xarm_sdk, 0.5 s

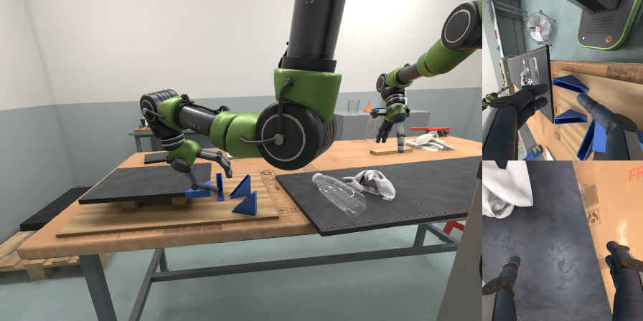R 658 -178 133, 0 0 -100, 100 0 0, 126, tips 0 -75 146, 12 74 147, -12 74 147. L 301 423 128, 11 -76 -64, -3 64 -77, 44, tips 0 31 145, 12 -30 147, -12 -30 146. Base. Camera -259 302 367, 94 11 -31, 10 -99 -3
right.set_servo_cartesian([657.9, -178.3, 132.6, -179.8, 0.1, 90.0])
right.set_gripper_position(850)
right.move_thumb(0.0, -74.8, 145.6)
right.move_index(11.5, 73.6, 146.7)
right.move_middle(-11.5, 73.6, 146.7)
left.set_servo_cartesian([301.2, 422.7, 127.9, -129.9, 2.7, -174.3])
left.set_gripper_position(295)
left.move_thumb(0.0, 30.8, 145.5)
left.move_index(11.5, -29.7, 146.8)
left.move_middle(-11.5, -30.2, 146.3)
base.move(0.0, 0.0, 0.0)

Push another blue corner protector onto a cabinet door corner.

right.set_servo_cartesian([657.9, -178.3, 132.5, -179.8, 0.1, 90.0])
left.set_servo_cartesian([372.5, 383.6, 136.8, -155.2, -11.2, -203.9])
left.move_thumb(0.0, 30.9, 145.4)
left.move_index(11.5, -29.8, 146.7)
left.move_middle(-11.5, -30.3, 146.3)
base.move(-0.1, -0.2, 0.0)
